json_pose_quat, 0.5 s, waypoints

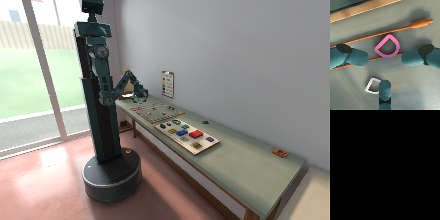R 103 268 58, 1 4 -100, -72 -69 -4, 48, tips 0 -32 137, 28 16 136, -28 16 136. Base. Camera 1218 -286 463, -75 56 -36, 59 80 0
{"arm": {"position": [0.103, 0.268, 0.058], "rotation": [0.020, -0.920, 0.391, 0.002], "gripper": 0.048, "thumb": [0.000, -0.032, 0.137], "index": [0.028, 0.016, 0.136], "middle": [-0.028, 0.016, 0.136]}, "base": [0.000, 0.000, 0.000]}

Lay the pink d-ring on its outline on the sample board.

{"arm": {"position": [0.102, 0.262, -0.002], "rotation": [0.002, -0.927, 0.374, -0.003]}}
